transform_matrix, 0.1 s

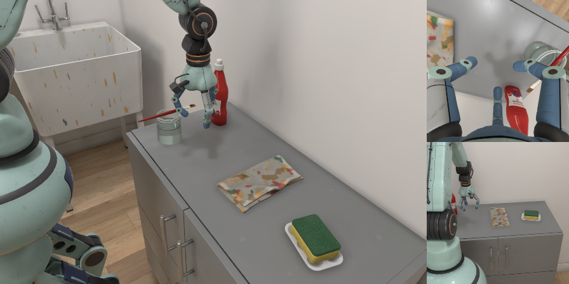R 427 -82 939, 1 -1 -100, 15 99 0, 66, tips 0 -49 147, 33 19 140, -32 18 139. Camera 46 -724 1380, 45 68 -58, 84 -54 2
matrix: -0.989 0.151 0.009 0.427 0.151 0.989 -0.006 -0.082 -0.010 -0.004 -1.000 0.939; gripper: 0.066; thumb: 0.000 -0.049 0.147; index: 0.033 0.019 0.140; middle: -0.032 0.018 0.139

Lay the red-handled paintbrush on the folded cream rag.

matrix: -0.996 0.084 0.006 0.414 0.085 0.996 0.000 -0.038 -0.006 0.000 -1.000 0.937; gripper: 0.046; thumb: 0.000 -0.037 0.139; index: 0.023 0.013 0.132; middle: -0.022 0.013 0.132
